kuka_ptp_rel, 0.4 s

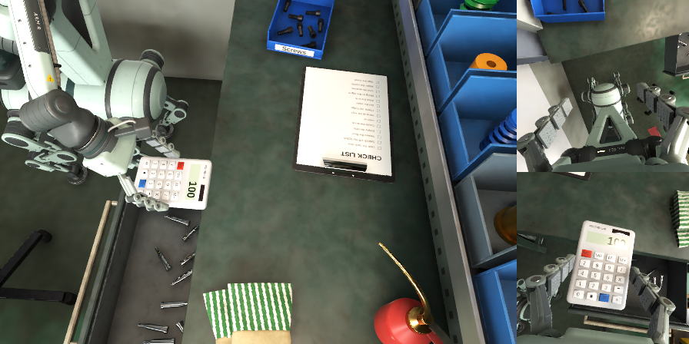R joints 151 4 119 102 61 59 -86, 487 -535 287, 51 4 -86, -2 -100 -6, 99. L joints 145 4 -111 63 145 -104 55, 480 -40 475, 0 0 -100, 0 -100 0, 116. Torso joints 128. Camera 672 -837 900, -1 48 -88, 100 7 2

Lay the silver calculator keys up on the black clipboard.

R: PTP_REL {A1 -5.10, A2 -8.13, A3 5.69, A4 -3.81, A5 4.08, A6 -1.52, A7 10.58}
R: GRIP(85.0)
